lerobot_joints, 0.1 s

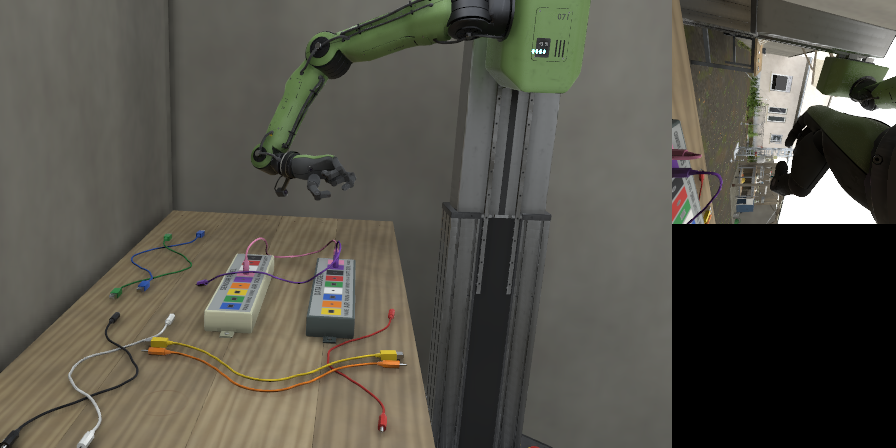R joints -61 58 61 98 -37, 113 -437 205, 89 31 -35, -18 92 35, 14, tips 18 26 106, 17 68 108, 6 43 74, -10 40 66. Torso joints 905. Base. Camera 1578 -546 543, -96 7 -27, 6 100 4
{"j1.pos": -61.3, "j2.pos": 58.4, "j3.pos": 61.5, "j4.pos": 98.2, "j5.pos": -36.5, "grip.pos": 15, "thumb_x.pos": 17.5, "thumb_y.pos": 26.1, "thumb_z.pos": 106.4, "index_x.pos": 17.4, "index_y.pos": 67.6, "index_z.pos": 107.7, "middle_x.pos": 6.1, "middle_y.pos": 43.2, "middle_z.pos": 74.4, "ring_x.pos": -9.8, "ring_y.pos": 39.8, "ring_z.pos": 66.3, "t1.pos": 904.6, "forward.pos": 0.0, "left.pos": 0.0, "turn_left.pos": 0.0}

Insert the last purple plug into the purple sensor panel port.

{"j1.pos": -62.4, "j2.pos": 63.5, "j3.pos": 59.3, "j4.pos": 97.4, "j5.pos": -23.1, "grip.pos": 15, "thumb_x.pos": 17.6, "thumb_y.pos": 25.3, "thumb_z.pos": 106.1, "index_x.pos": 17.4, "index_y.pos": 67.5, "index_z.pos": 107.7, "middle_x.pos": 6.1, "middle_y.pos": 42.8, "middle_z.pos": 74.4, "ring_x.pos": -9.8, "ring_y.pos": 39.8, "ring_z.pos": 66.2, "t1.pos": 906.3, "forward.pos": 0.0, "left.pos": 0.0, "turn_left.pos": 0.0}
